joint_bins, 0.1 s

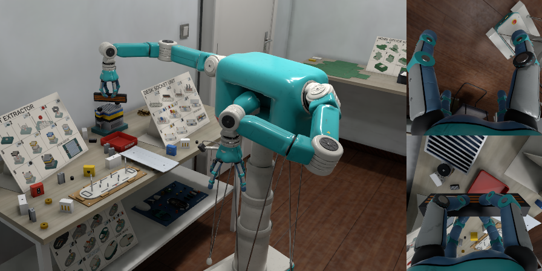R joints 13 92 -9 76 91 -94 -101, 353 -673 229, -1 -1 -100, -1 100 -1, 24, tips 0 -18 122, 19 0 122, 0 19 122, -19 0 122. L joints 61 51 -46 108 -99 106 -26, 438 223 218, 0 0 -100, 0 -100 0, 126, tips 0 73 123, 73 0 123, 0 -73 123, -73 0 123. Torso joints 494. Base. Camera 1304 1055 912, -61 -68 -41, -75 66 4

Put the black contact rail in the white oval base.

143 119 121 134 122 122 129 19 128 128 128 128 128 128 128 128 128 128 128 128 128 128 128 128 128 128 128 255 128 128 128 128 128 128 128 128 128 128 128 128 128 128 128 128
